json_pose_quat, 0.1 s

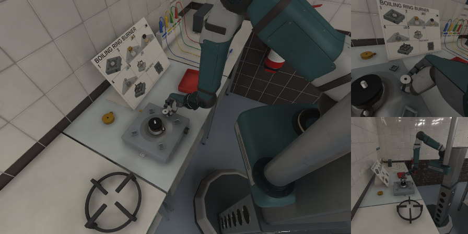R 324 427 64, -17 55 -82, 96 29 0, 14, tips 16 27 125, 15 66 125, 6 46 62. Base. Camera -167 387 705, 58 0 -81, -4 -100 -3
{"arm": {"position": [0.324, 0.427, 0.064], "rotation": [0.243, -0.569, -0.765, -0.180], "gripper": 0.014, "thumb": [0.016, 0.027, 0.125], "index": [0.015, 0.066, 0.125], "middle": [0.006, 0.046, 0.062]}, "base": [0.000, 0.000, 0.000]}

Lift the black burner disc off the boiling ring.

{"arm": {"position": [0.324, 0.426, 0.064], "rotation": [0.243, -0.568, -0.765, -0.180], "gripper": 0.013, "thumb": [0.015, 0.026, 0.125], "index": [0.015, 0.067, 0.126], "middle": [0.007, 0.046, 0.062]}}
